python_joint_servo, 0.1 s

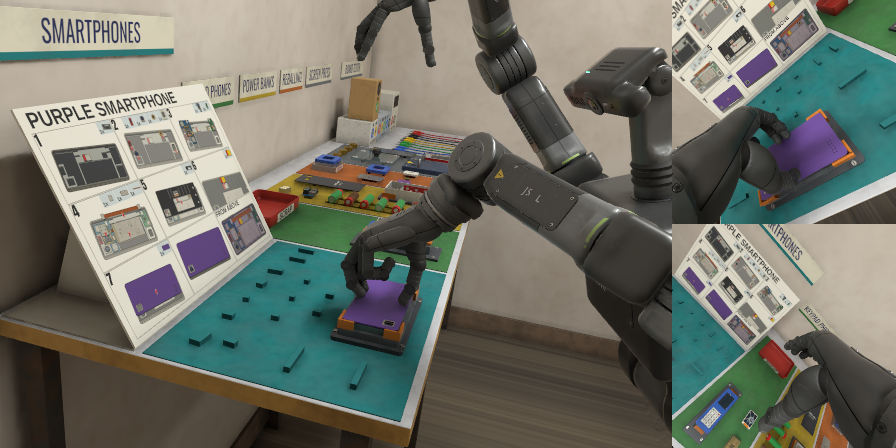R joints 160 23 -85 66 -82 105 -136, 529 -130 341, 0 0 -100, 100 0 0, 96, tips 15 -12 123, 21 106 124, 4 106 125, -13 107 122, -28 104 102. L joints 138 53 -97 119 83 -72 53, 528 166 44, 2 0 -100, -96 27 -2, 44, tips 15 -18 124, 24 -76 125, 6 -76 125, -10 -40 66, -21 -39 59. Torso joints 96. Base. Camera 601 900 386, 0 -95 -32, -100 -3 9
right.servo_j([2.785, 0.407, -1.490, 1.148, -1.431, 1.827, -2.372])
right.gripper.move(0.096)
right.move_thumb(0.015, -0.012, 0.123)
right.move_index(0.021, 0.106, 0.124)
right.move_middle(0.004, 0.106, 0.125)
right.move_ring(-0.013, 0.107, 0.122)
right.move_little(-0.028, 0.104, 0.102)
left.servo_j([2.403, 0.929, -1.700, 2.074, 1.451, -1.254, 0.929])
left.gripper.move(0.044)
left.move_thumb(0.015, -0.018, 0.124)
left.move_index(0.024, -0.076, 0.125)
left.move_middle(0.006, -0.076, 0.125)
left.move_ring(-0.010, -0.040, 0.066)
left.move_little(-0.021, -0.039, 0.059)
torso.move(0.096)
base.move(0.000, 0.000, 0.000)

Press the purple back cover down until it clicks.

left.servo_j([2.402, 0.929, -1.700, 2.077, 1.449, -1.253, 0.934])
left.move_thumb(0.015, -0.017, 0.124)
left.move_middle(0.006, -0.077, 0.125)
left.move_little(-0.020, -0.039, 0.059)
